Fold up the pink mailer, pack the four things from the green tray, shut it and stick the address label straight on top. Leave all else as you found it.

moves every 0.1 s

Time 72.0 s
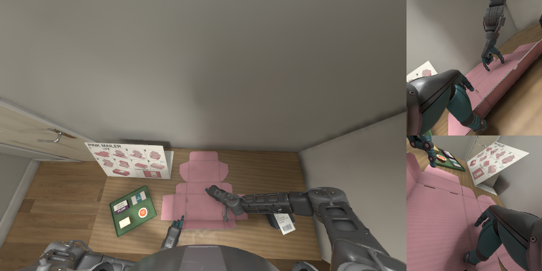C568 R516732243500600499417501556046t514507625i515592626m506544567r490542559e607626237 L468722203511595531468532411049t515497625i515409626m506457574r490460566e389630199 E500569

Rt502507500i501489501m500500497r500500498 L492513525495514502500e487491527
Rt501506500i500491501r500501498 L498507532494518503500e483487533
Rt501505501i500492501m500501498 L509503534494520503500e487488533
L517502531494519504500t500499500e493493529
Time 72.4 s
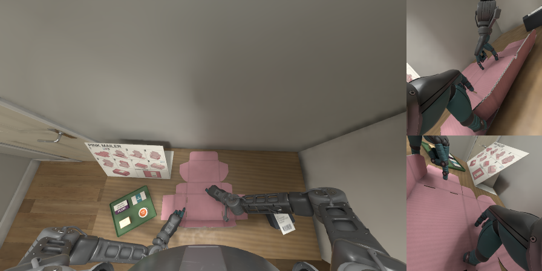C568 R516733243500600499417500556046t514507624i515592626m506544564r490543557e607626236 L467727215513597521446525419050t515498625i515409626m506457574r490460566e384626211 E500569

Rt501504501i500493501 L526501525495518504500
L533502519495518504500
Rt502505500 L538502510495518504500t500497500
Rt502506500i501492501 L541502502496518504500t501497500
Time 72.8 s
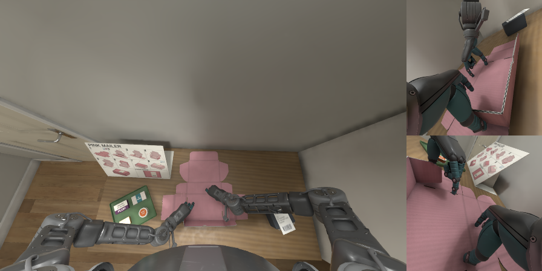C568 R516732243500600499417501556047t514507625i515592626m506545563r490543557e607626237 L479728223511599511427516434051t514499624i515409626m506457574r490460566e387627220 E500569

L540502494496517504500e523513521
Ri501491500r500500499 L535502487496516504500t501497500e524512521
Rt501507500i500490500 L530502481497515505500e523511517
Rt501508500m500500499 L525502474497515505500e522510513
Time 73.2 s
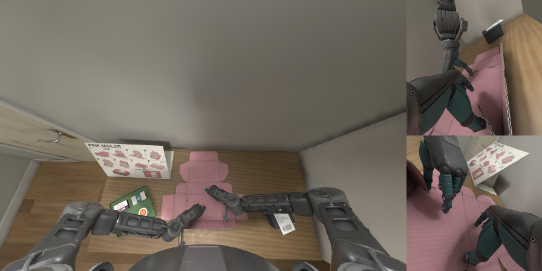C568 R516732243500600499417500556047t514507624i515592625m506545563r490543556e607626236 L492728219508600505414509449049t515497624i515409626m506457574r490460566e396632227 E500569

Rt501506500i500492501 L518502477498512504500e517508509
Rt501503501i500494501m501500500 L508501488e509503505
Rt501501501i500495501m500499502r500499502 L494500503500497499500e495498498
Rt501500501i500497501m500499503r500499503 L481498520501488496500t502500500e482492490
